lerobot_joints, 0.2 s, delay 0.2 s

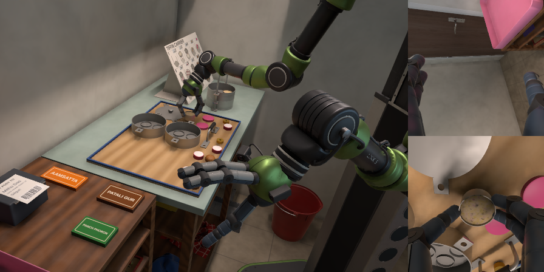R joints 54 13 75 39 -76 102, 420 -570 55, 0 0 -100, -95 -32 0, 40, tips 0 -29 145, 12 28 147, -12 29 147. L joints 11 -6 129 0 -92 0, 565 316 324, 92 19 -34, -33 -6 -94, 126, tips 0 75 145, 12 -74 147, -12 -74 147. Torso joints 749. Base. Camera 672 670 663, -22 -84 -49, -97 19 12
{"right_j1.pos": 53.9, "right_j2.pos": 12.6, "right_j3.pos": 74.6, "right_j4.pos": 39.1, "right_j5.pos": -76.4, "right_j6.pos": 101.6, "right_grip.pos": 32, "right_thumb_x.pos": 0.0, "right_thumb_y.pos": -28.6, "right_thumb_z.pos": 144.8, "right_index_x.pos": 11.5, "right_index_y.pos": 28.1, "right_index_z.pos": 146.6, "right_middle_x.pos": -11.5, "right_middle_y.pos": 29.0, "right_middle_z.pos": 146.5, "left_j1.pos": 11.2, "left_j2.pos": -6.1, "left_j3.pos": 128.8, "left_j4.pos": -0.1, "left_j5.pos": -92.2, "left_j6.pos": 0.0, "left_grip.pos": 100, "left_thumb_x.pos": 0.0, "left_thumb_y.pos": 75.2, "left_thumb_z.pos": 145.4, "left_index_x.pos": 11.5, "left_index_y.pos": -74.1, "left_index_z.pos": 146.5, "left_middle_x.pos": -11.5, "left_middle_y.pos": -74.1, "left_middle_z.pos": 146.5, "t1.pos": 748.6, "forward.pos": 0.0, "left.pos": 0.0, "turn_left.pos": 0.0}

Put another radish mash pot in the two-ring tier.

{"right_j1.pos": 62.8, "right_j2.pos": 14.3, "right_j3.pos": 85.3, "right_j4.pos": 41.9, "right_j5.pos": -89.5, "right_j6.pos": 100.1, "right_grip.pos": 20, "right_thumb_x.pos": 0.0, "right_thumb_y.pos": -16.7, "right_thumb_z.pos": 141.9, "right_index_x.pos": 11.5, "right_index_y.pos": 17.5, "right_index_z.pos": 144.4, "right_middle_x.pos": -11.5, "right_middle_y.pos": 18.4, "right_middle_z.pos": 144.4, "left_j1.pos": 11.2, "left_j2.pos": -6.1, "left_j3.pos": 128.7, "left_j4.pos": -0.1, "left_j5.pos": -92.2, "left_j6.pos": 0.0, "left_grip.pos": 100, "left_thumb_x.pos": 0.0, "left_thumb_y.pos": 75.2, "left_thumb_z.pos": 145.4, "left_index_x.pos": 11.5, "left_index_y.pos": -74.1, "left_index_z.pos": 146.5, "left_middle_x.pos": -11.5, "left_middle_y.pos": -74.1, "left_middle_z.pos": 146.5, "t1.pos": 748.7, "forward.pos": -0.1, "left.pos": -0.1, "turn_left.pos": 0.0}
